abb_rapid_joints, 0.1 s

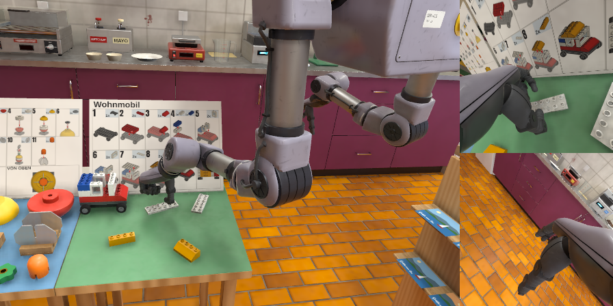R joints 1 9 101 8 -65 2, 491 -317 148, 0 0 -100, 100 0 0, 96, tips 15 -12 123, 26 105 124, 5 106 125, -16 106 122, -40 102 103. L joints -12 -1 90 -17 -44 27, 405 296 34, 0 0 -100, -95 -33 0, 23, tips 16 -20 109, 23 -73 110, 5 -43 74, -11 -40 66, -27 -37 60. Torso joints 563. Base. Camera -393 584 597, 76 -49 -43, -52 -85 7
T_ROB_R: MoveAbsJ [1.1,8.5,101.3,7.6,-65.3,1.8], vmax, fine, tool0;
T_ROB_R: g_MoveTo 96.0;
T_ROB_R: Set_thumb [15.0,-12.0,123.1];
T_ROB_R: Set_index [25.9,105.4,124.4];
T_ROB_R: Set_middle [5.0,106.3,125.3];
T_ROB_R: Set_ring [-16.1,106.2,121.7];
T_ROB_R: Set_little [-39.7,102.0,103.2];
T_ROB_L: MoveAbsJ [-11.6,-1.1,90.2,-17.3,-44.2,27.2], vmax, fine, tool0;
T_ROB_L: g_MoveTo 23.1;
T_ROB_L: Set_thumb [15.6,-19.9,108.7];
T_ROB_L: Set_index [23.2,-72.7,109.7];
T_ROB_L: Set_middle [5.0,-43.4,74.2];
T_ROB_L: Set_ring [-11.3,-40.2,66.3];
T_ROB_L: Set_little [-27.0,-37.5,59.9];
Set_torso [563.0];
Set_base [0.0,0.0,0.0];

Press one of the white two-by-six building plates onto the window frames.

T_ROB_L: MoveAbsJ [-11.5,-1.0,90.3,-17.0,-44.5,26.9], vmax, fine, tool0;
T_ROB_L: Set_thumb [15.6,-19.5,108.4];
T_ROB_L: Set_index [23.4,-73.5,109.6];
T_ROB_L: Set_middle [5.0,-43.4,74.5];
T_ROB_L: Set_ring [-11.3,-40.2,66.6];
T_ROB_L: Set_little [-27.0,-37.5,60.0];
